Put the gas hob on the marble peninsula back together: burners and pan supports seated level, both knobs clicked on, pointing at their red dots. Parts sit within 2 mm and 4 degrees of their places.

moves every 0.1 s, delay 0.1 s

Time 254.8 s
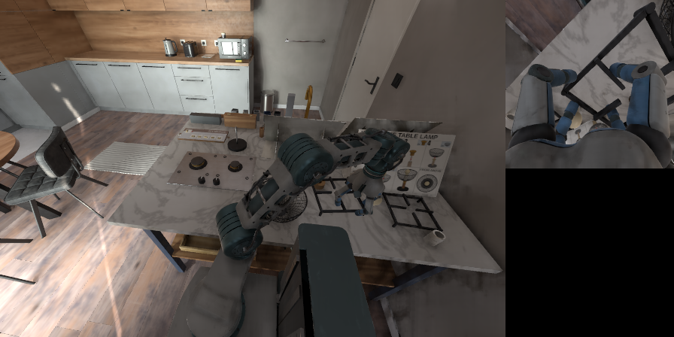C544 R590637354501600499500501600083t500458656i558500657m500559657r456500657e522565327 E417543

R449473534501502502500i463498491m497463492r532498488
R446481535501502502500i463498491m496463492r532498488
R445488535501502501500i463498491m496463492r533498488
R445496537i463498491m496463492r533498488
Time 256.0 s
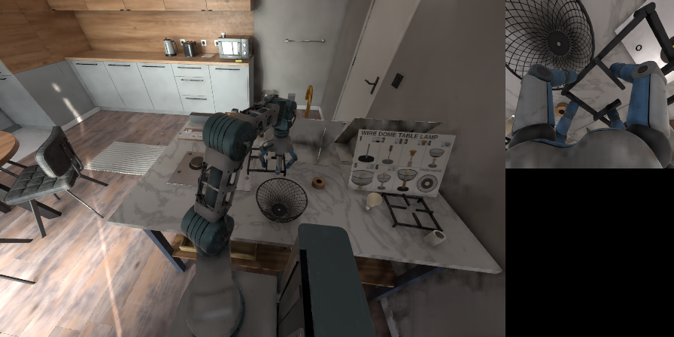C544 R519636401501600499509501600083t500458656i558500657m500559657r456500657e481561341 E417543

R446507536502502501500i464498491m496464491r533498487
R446508536i464498491m496464492r533498487
R448507535502501501500i464498492m496464492r533498487
R454509531i464498492m496464492r533498487
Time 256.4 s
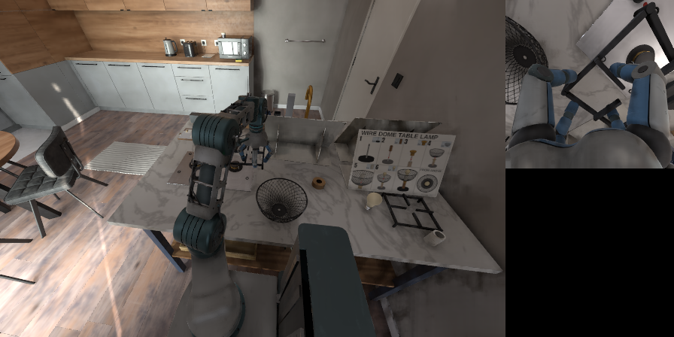C544 R498640414501600499511501599083t500458656i558500657m500559657r456500657e474564347 E417543

R462514525501501501500i464498492m495464492r534498487
R474520517t500518495i464498492m495464492r534498487
R487524510i464497492m495464492r534498487
R496522504i464497492m495464492r534498487
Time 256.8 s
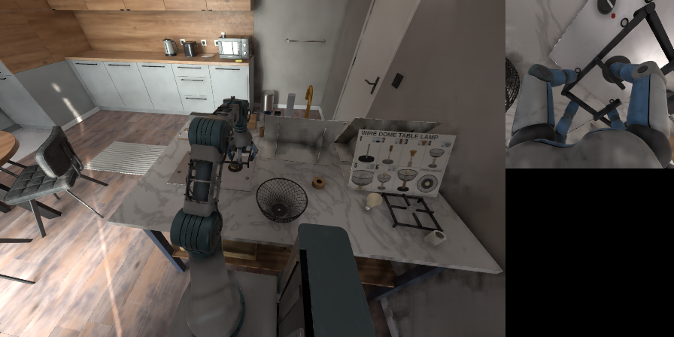C544 R483649424501600498513502599083t500458656i558500657m500559657r456500657e468571356 E417543

R499515501i464497492m495464492r534498487
R500507499502500501500i464497492m495464492r534498487
Ri464497492m495464492r534498487
Ri465497492m495464492r534498487
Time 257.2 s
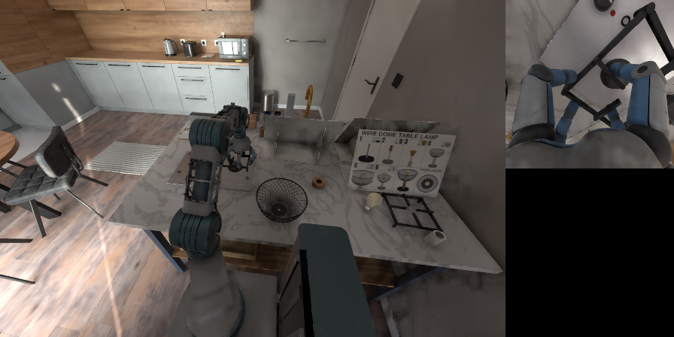C544 R482654425501600499513501599083t500458656i558500657m500559657r456500657e467571357 E417543

R501498500502500502500i465497492m495464492r534497487
Ri465497492m495464492r534497487
Ri465497492m495465492r534497487
Ri465497492m495465492r534497487
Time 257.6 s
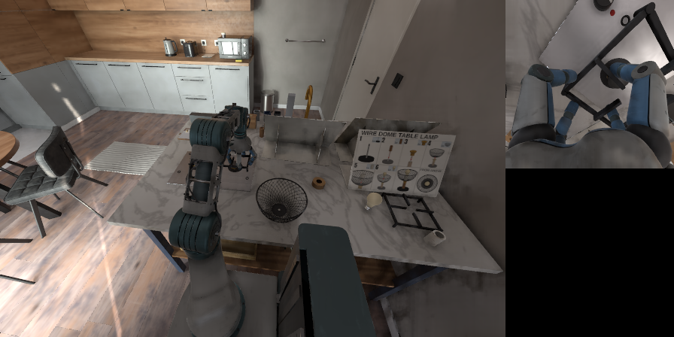C544 R483654425500600500513500599083t500458656i558500657m500559657r456500657e468571356 E417543

R500501500i465497492m495465492r534497487
R500506501i465497492m495465492r534497487
R499513501i465497492m495465492r534497486
R499519501i465497492m495465492r534497486
R499520500i465497492m495465492r535497486
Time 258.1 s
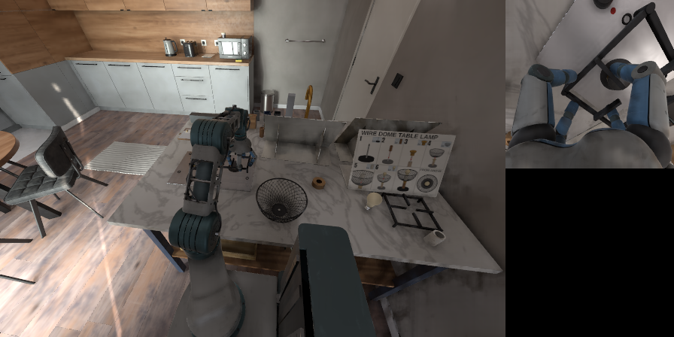C544 R482658425500600499513501599083t500458656i558500657m500559657r456500657e468572357 E417543

R500515500i465497492m494465492r535497486
R500510499i465497492m494465492r534497487
R500506500i465497492m494465492r534497487
R500503500i466497492m494465492r534497487
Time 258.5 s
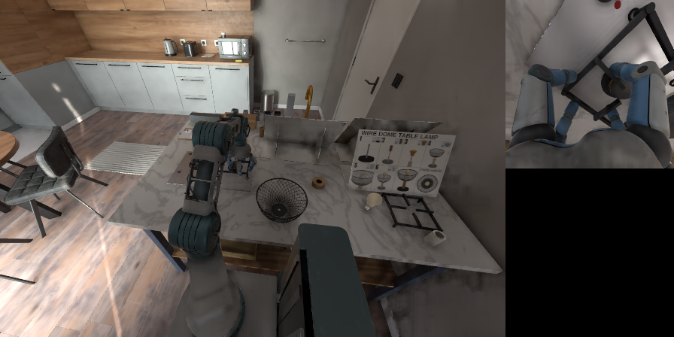C544 R482666425500600499513501599083t500458656i558500657m500559657r456500657e468575359 E417543

Ri466497492m494465492r535497486
Ri466497492m494465492r535497486
Ri466497492m494465492r535497486
Ri466497492m494466492r534497486
R500500500500500500500t500509498i482498498m497482498r518498495
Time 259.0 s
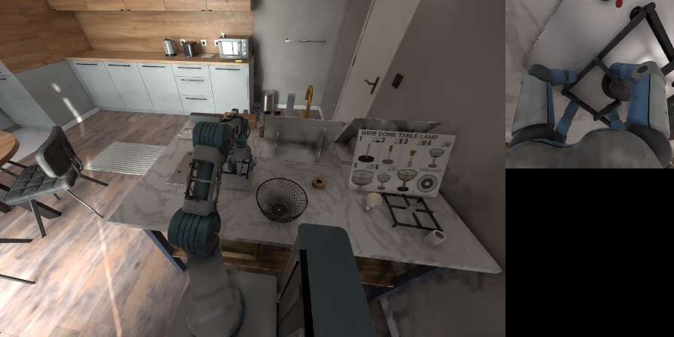C544 R482667425500600500513500599083t500457656i558500657m500559657r456500657e468575360 E417543

Rt500499500i501500500m500499500r501500500
Rt500498500i502500500m500502500r498500500
Rt500496500i504500500m500504500r496500500
Rt500485500i509500500m500510500r485500500
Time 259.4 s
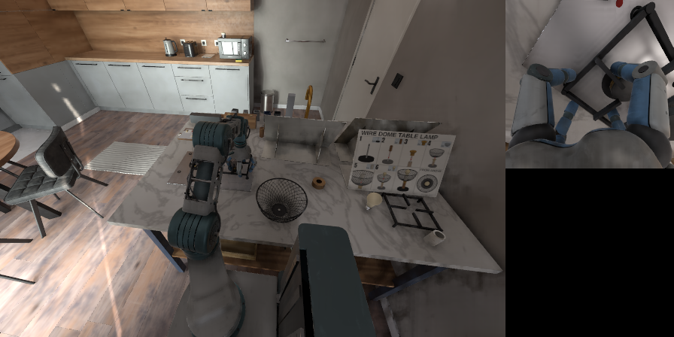C544 R482667425500600500513500599088t500454656i561500657m500562657r454500657e468575360 E417543

Rt500472500i520500499m500520500r474500500
Rt500478501i515500500m500514500r479500501
Rt500488500i506500500m500505500r487500500
Rt500499500i495500500m500495500
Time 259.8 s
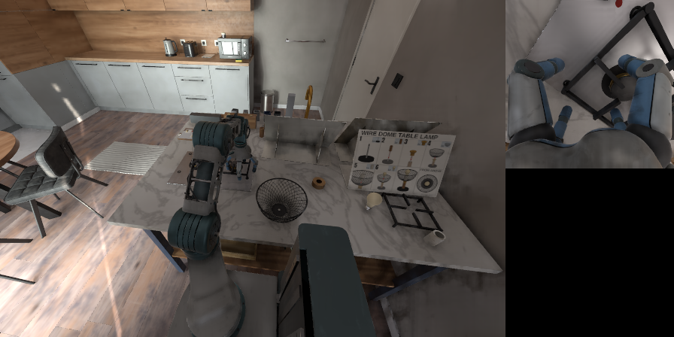C544 R482667425500600500513500599128t500430657i576500657m500577658r432500658e468575360 E417543

Ri493500500m500493500r499500500
hold
hold
hold
hold
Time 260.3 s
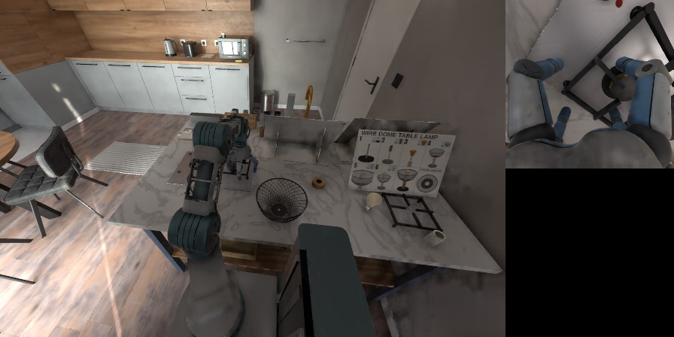C544 R482667425500600500513500599121t500430657i570500657m500570658r430500658e468575360 E417543

hold
hold
R500501500
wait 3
R497494503t500499500i501500500m500501500r499500500
R495488505
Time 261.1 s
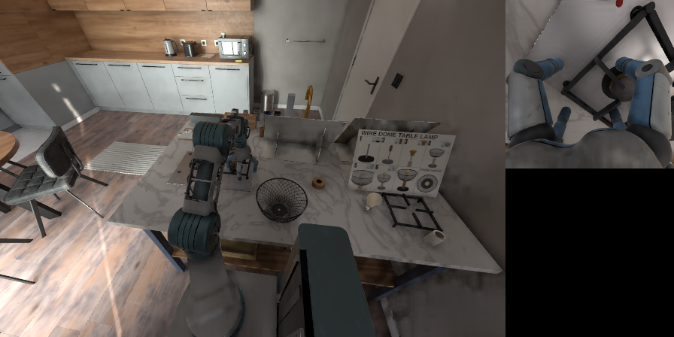C544 R482667425500600500513500599121t500430657i570500657m500570658r430500658e468575360 E417543

R496477504
R498467502
R500453501
R501445498
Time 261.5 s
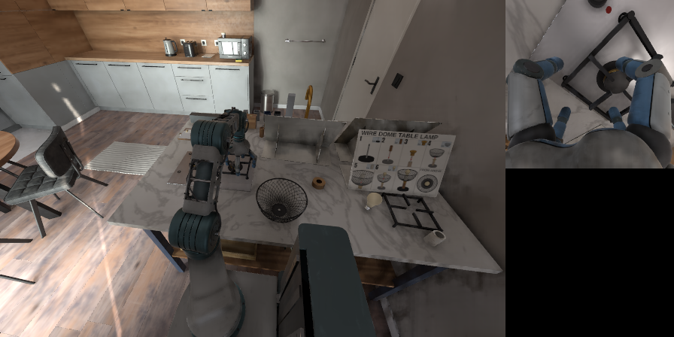C544 R481658427500600500513500599122t500430657i570500657m500571658r430500658e467573359 E417543

R505446490500501500500
R509454481
R517467468499501500500
R523480457499501500500
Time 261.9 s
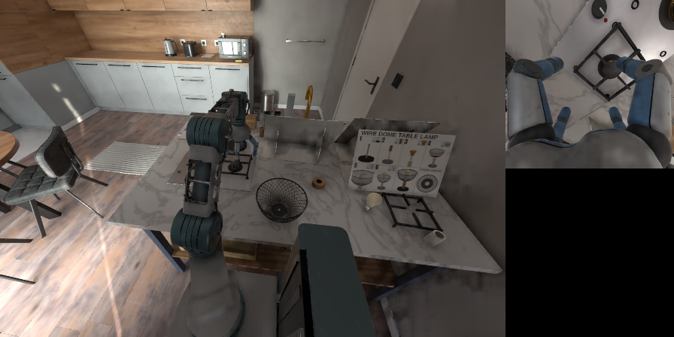C544 R483634421500600501514499599122t500430657i570500657m500571658r430500658e468564348 E417543

R527490449499502500500
R529497444499502500500
R530500442
R530500442499502500500
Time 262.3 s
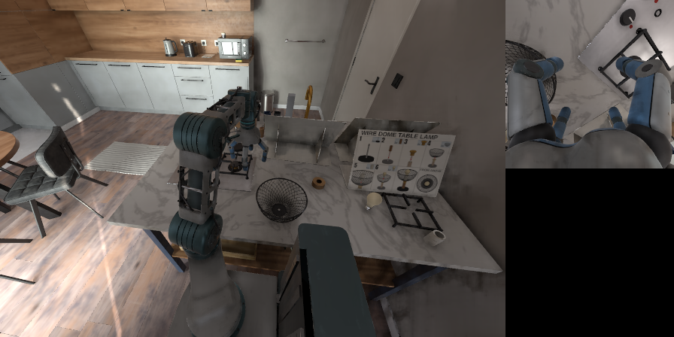C544 R495630399500600501516499599122t500430657i570500657m500571658r430500658e467555330 E417543

R527500447
R524501454499502500500
R519501463
R516500471
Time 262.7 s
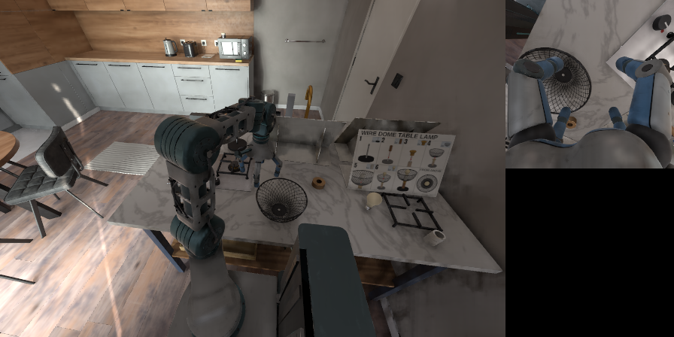C544 R505630380500600501518499598122t500430657i570500657m500571658r430500658e465553320 E417543

R511500481
R506501488
hold
R501500498
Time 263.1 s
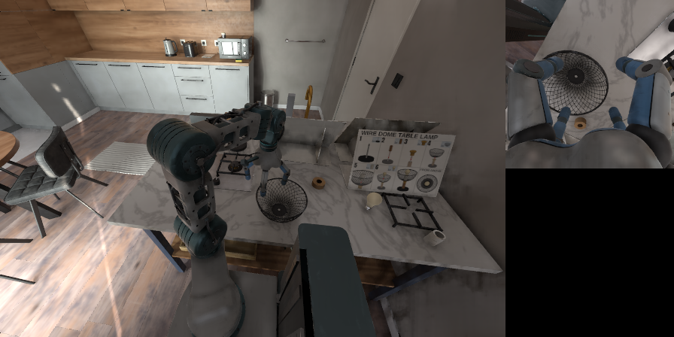C544 R510630370500600501519499598122t500430657i570500657m500571658r430500658e464552316 E417543

hold
hold
hold
B495500500
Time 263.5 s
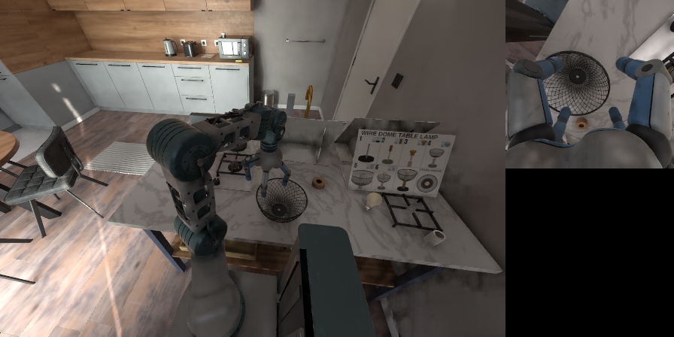C544 R511630370500600500519500598122t500430657i570500657m500571658r430500658e464552316 E417543

B487500500
B479500500
B470500500
B462500500
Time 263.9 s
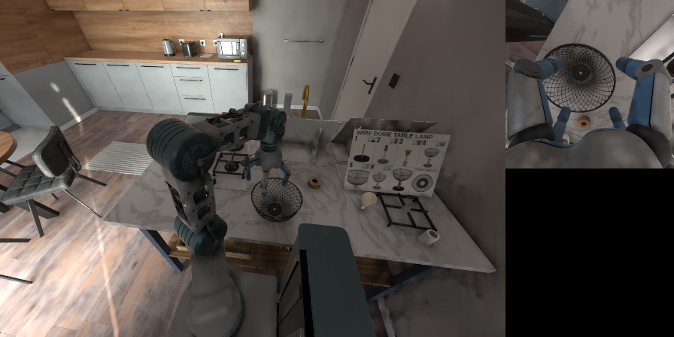C544 R511630370500600500519500598122t500430657i570500657m500571658r430500658e465552316 E417543

B455500500
B449500500
B443500500
B439500499
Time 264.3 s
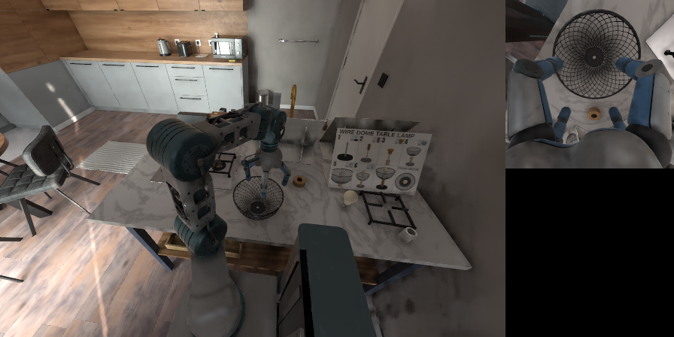C544 R511630370500600500519500598122t500430657i570500657m500571658r430500658e465552316 E417543

B436500499
B434500500
B433500500
B433500500
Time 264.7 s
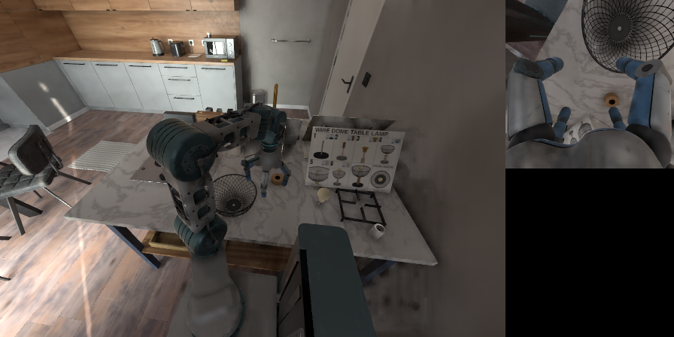C544 R511630370500600500519500598122t500430657i570500657m500571658r430500658e464552316 E417543

B434500500
B437500500
B442500499
B447500499
